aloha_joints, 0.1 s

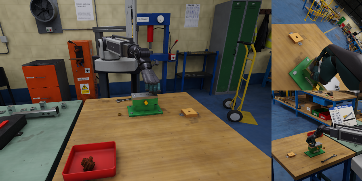R joints -37 86 58 -5 -50 8, 567 391 93, 0 0 -100, 86 51 0, 6, tips 17 30 104, 18 65 104, 6 36 86, -9 32 78, -18 32 70. Torso joints 709. Base. Camera 1295 414 394, -92 -15 -36, -15 99 -2
[-0.641, 1.505, 0.058, -0.081, -0.865, 0.133, 0.06, 0.017, 0.030, 0.104, 0.018, 0.065, 0.104, 0.006, 0.036, 0.086, -0.009, 0.032, 0.078, -0.018, 0.032, 0.070, 0.709, 0.000, 0.000, 0.000]

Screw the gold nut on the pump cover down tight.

[-0.637, 1.508, 0.057, -0.065, -0.866, 0.105, 0.07, 0.016, 0.030, 0.104, 0.017, 0.066, 0.106, 0.006, 0.036, 0.087, -0.009, 0.032, 0.078, -0.018, 0.032, 0.071, 0.709, 0.000, 0.000, 0.000]
